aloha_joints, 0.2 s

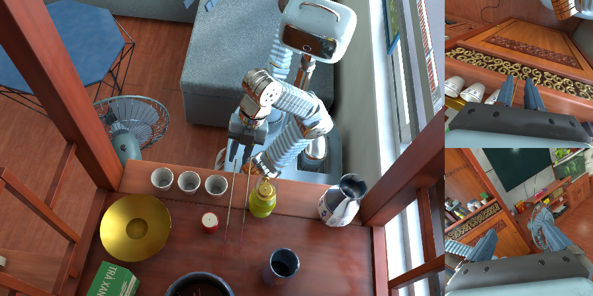R joints -18 -13 -46 97 58 94 100, 378 -316 958, 39 92 -7, 87 -39 -31, 94. L joints 45 -38 23 71 -21 115 53, 144 355 1045, 16 37 -92, -99 0 -17, 26. Torso joints 238. Camera 129 848 1966, 6 -49 -87, -99 -14 1
[0.784, -0.661, 0.398, 1.247, -0.372, 2.008, 0.925, 0.27, -0.312, -0.235, -0.811, 1.697, 1.012, 1.638, 1.752, 1.00, 0.238]

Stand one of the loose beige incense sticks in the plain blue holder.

[0.774, -0.667, 0.382, 1.281, -0.357, 1.990, 0.936, 0.27, -0.312, -0.235, -0.810, 1.697, 1.012, 1.638, 1.752, 1.00, 0.238]
